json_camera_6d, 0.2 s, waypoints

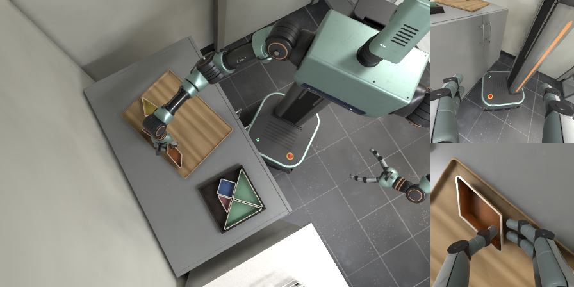R -222 18 1371, 6 37 93, -100 -2 7, 14, tips 0 -16 145, 12 15 146, -12 15 146. L 673 94 1349, -64 -47 62, 59 -81 0, 126, tips 0 75 145, 12 -74 147, -12 -74 147. Base. Camera 1393, 0 -17 -99
{"right": {"position": [-0.222, 0.018, 1.371], "rotation": [-0.050, 0.927, -0.371, -0.997, -0.025, 0.072], "gripper": 0.014, "thumb": [0.000, -0.016, 0.145], "index": [0.012, 0.015, 0.146], "middle": [-0.012, 0.015, 0.146]}, "left": {"position": [0.673, 0.094, 1.349], "rotation": [-0.497, -0.364, -0.788, 0.591, -0.807, 0.000], "gripper": 0.126, "thumb": [0.000, 0.075, 0.145], "index": [0.012, -0.074, 0.147], "middle": [-0.012, -0.074, 0.147]}, "base": [0.000, 0.000, 0.000]}

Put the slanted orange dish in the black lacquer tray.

{"right": {"position": [-0.223, 0.018, 1.373], "rotation": [-0.060, 0.927, -0.371, -0.996, -0.032, 0.082], "gripper": 0.006, "thumb": [0.000, -0.013, 0.145], "index": [0.012, 0.010, 0.146], "middle": [-0.012, 0.011, 0.146]}, "left": {"position": [0.672, 0.093, 1.348], "rotation": [-0.496, -0.369, -0.786, 0.586, -0.810, 0.010], "gripper": 0.126, "thumb": [0.000, 0.075, 0.145], "index": [0.012, -0.074, 0.147], "middle": [-0.012, -0.074, 0.147]}, "base": [0.000, -0.001, 0.000]}
